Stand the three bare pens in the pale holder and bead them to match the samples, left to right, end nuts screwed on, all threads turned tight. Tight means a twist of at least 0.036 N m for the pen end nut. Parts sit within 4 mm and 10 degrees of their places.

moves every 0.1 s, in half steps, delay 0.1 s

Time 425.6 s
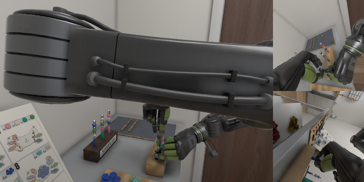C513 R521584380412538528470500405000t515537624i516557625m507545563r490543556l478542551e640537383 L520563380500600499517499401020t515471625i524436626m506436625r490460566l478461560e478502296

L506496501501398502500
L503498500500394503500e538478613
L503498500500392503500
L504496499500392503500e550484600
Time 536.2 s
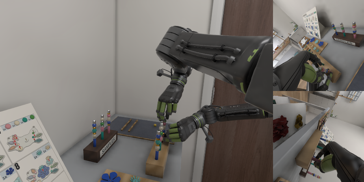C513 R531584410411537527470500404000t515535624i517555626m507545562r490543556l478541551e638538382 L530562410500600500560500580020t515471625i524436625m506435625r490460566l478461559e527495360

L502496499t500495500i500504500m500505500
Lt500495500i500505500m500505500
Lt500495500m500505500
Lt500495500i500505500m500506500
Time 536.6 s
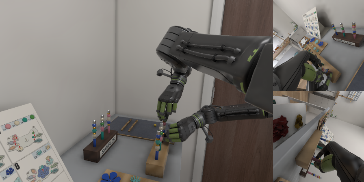C513 R531584410411537527470500404000t515535624i517555626m507545562r490543556l478541551e638538382 L530562410500600501560500580010t515465625i524441625m506441626r490460566l478461559e527495360

Lt500500499i499505500m500500499
Lt500498499i499502500m500502499
Lt500493498i499501499m500504498
Lt501488497i499502498m500506498r500500497l501499498
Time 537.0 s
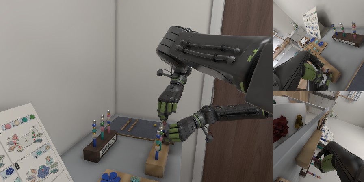C513 R531584410411537528470500404000t515535624i517555626m507545562r490543556l478541551e638538382 L530562410500600500560500580006t515465625i524445626m506443626r490460566l478461559e527495360

Ll501499497
Lt500491497i499504499r500500497
Lr500500497l501500498
Lr500500497l500500498
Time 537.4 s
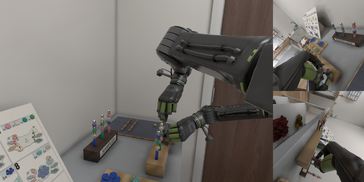C513 R530584410411537527470500404000t515535624i517555626m507545562r490543556l478541551e638538382 L530562410500600500560500580004t516462624i524443625m507443626r490460563l479460557e527495360

hold
Lr500500497l500500498
L503496498500512500500e504492499
L503496498500534500500r500499498l501499498
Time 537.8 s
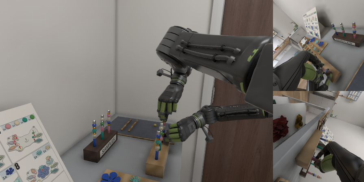C513 R531584410411537527470500404000t515535624i517555626m507545562r490543556l478541551e638538382 L530562410500600500560500580004t516463624i524444626m507443626r490460560l479460554e527495360

L502496499500562500500
Rt502515495 L500498500500586500500e472468478
L499498498500598500500t500491497r499499498l500499499
L500496497500602500500t500490497i499505498m499506497e456462463
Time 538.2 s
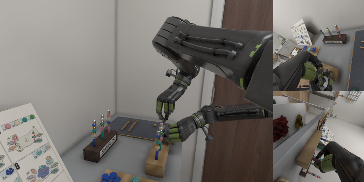C513 R530584410411537527470500404000t515535624i517555626m507545562r490543556l478541551e638538382 L529562411500600500589500546004t516463624i524444626m507444626r490459558l479459553e523489357

L500498497500602500500t500489496m499507497l499499499
L502498499500604500500t500488496i499505498r500499499e431498449
L500498497500604500500l500500499
L502498496500602500500r500499499
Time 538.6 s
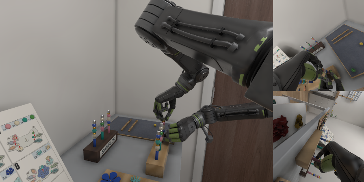C513 R530583410411537528470500405001t516535624i517555626m507545562r490543556l478541551e637538382 L529562411500600500595500470003t515462624i524445625m506444625r490458556l478458551e510484347

L502498496500602500500e427524430
L502498499499602498500
L500498497499596498500
L500498497500586500500
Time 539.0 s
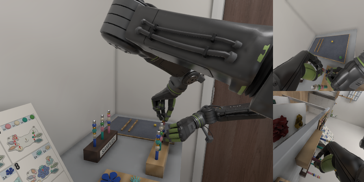C513 R530583410411537528470500405001t516535624i517555626m507545562r490543556l478541551e638538382 L529562410500600500546500411003t516462624i524445625m506445625r490457556l478458551e494488333

L500500497500580500500e476510463
L500500500499572498500
L500500500499564498500
L500498500500560497500e487540492
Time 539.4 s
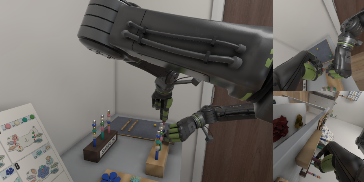C513 R530583410411537528470500404001t516535624i517555626m507545562r490543556l478541551e638538382 L529562410499600500486500401003t516462624i524444625m506445625r490457556l478458551e488490324

L502498499500562497500e486566498
L502498499500566500500e492574506
L502498499500570500500e502572520
L503498500500578500500e513564535
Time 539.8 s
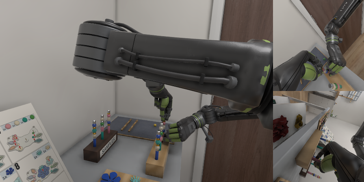C513 R530583410411537528470500405001t516535624i517555626m507545562r490543556l478541551e638538382 L529562410500600500448500415003t516462624i524444625m506445625r490457556l478458551e486501323

L503498500500592500500
L503498500500602500500
L503498500500604500500t499489496i499505498m500505498
L503498500500594500500
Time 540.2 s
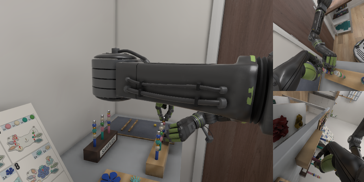C513 R530583410411537528470500405001t516535624i517555626m507545562r490543556l478541551e638538382 L528562411500600501404500471003t516462624i524444625m506445625r490457556l478458551e492512334

L504496499500572500500e561494564
L503496498500544503500
L500496497500520503500t499491498i499504499
L500496497500506503500t499493498i499503499m500504498
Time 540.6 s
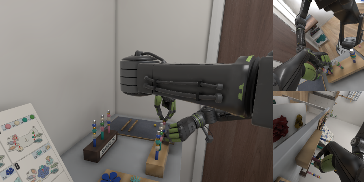C513 R531583410411537527470500404001t516535624i517555626m507545562r490543556l478541551e638538382 L528562411501600501403501524003t515462624i524445625m506444626r490457556l478458551e503512347

hold
hold
L503498498501498502500t500496499i500502500m500503499
L503498498501494502500t500499500i500501500m500501500
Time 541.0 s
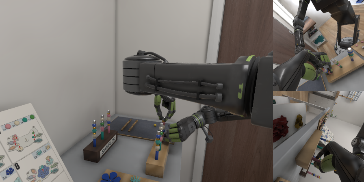C513 R530583410411537528470500405001t516535624i517555626m507545562r490543556l478541551e638538382 L528562411501600501404500527004t514462624i524444625m507444626r490457556l478458551e504512347

L503496498500490500500t500502500i500498500m500498500
L503498498500486500500t500504500i500496500m500496500
L503498498500474500500t500508500i501491500m500491499r500501502l500501501e483496483
L502498496500456500500i500491499r500501504l500501504
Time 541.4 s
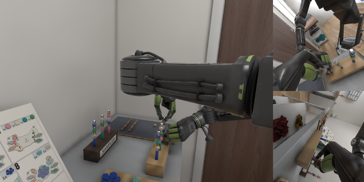C513 R530583410411537528470500404001t516535624i517555626m507545562r490543556l478541551e638538382 L528562411500600501402500522007t515464625i524443625m507442626r490457556l478458551e502512346

L502498496501430502500t500504500i499496500m500496500r500502507l500501503
L504498495501408502500l501501505e443492428
L504496495502402499500m500501500r500500503
L502496496502406499500r500500502l500500503e464474440
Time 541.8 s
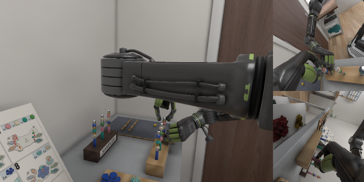C513 R530584410411537527470500404000t516535624i517555626m507545562r490543556l478541551e638538382 L528562411499600500404499471021t514471625i524435625m507435626r490459562l478460555e492510334

L503498498502416499500r500500502l500500502
L506496498502426499500r500500502
L505498496500430500500r500500502l501500501e493468480
L503496498500430500500l501500501
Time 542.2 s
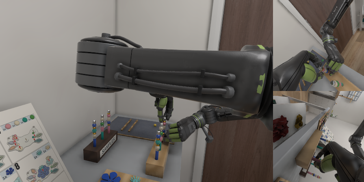C513 R531583410411537528470500404000t516535624i517555626m507545562r490543556l478541551e637538382 L528562410500600501436500423020t514471625i523436626m507435626r490459564l478460558e485505323

L503498498500430500500
L503498498501432502500l500501501e508476511
L503496500501426502500
L504494502500416500500
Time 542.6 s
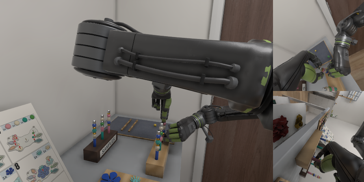C513 R530583410411537527470500404000t516535624i517555626m507545562r490543556l478541551e638538382 L529562410500600500489500401020t514471625i523436626m507435626r490459566l479460559e486498323

L506496501502408499500
L504498499501402502500e545492569
L503498500501396502500
L503496500500394500500e566496581
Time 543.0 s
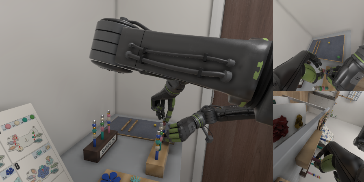C513 R530583410411537527470500404000t516535624i517555626m507545562r490543556l478541551e638538382 L529562410501600501553500415020t514471625i523436626m507435626r490459566l478461559e492496333

L504498499498394501500
L504498499498394501500
L505500496497394500500e569512561
L505500496497394500500e577490555
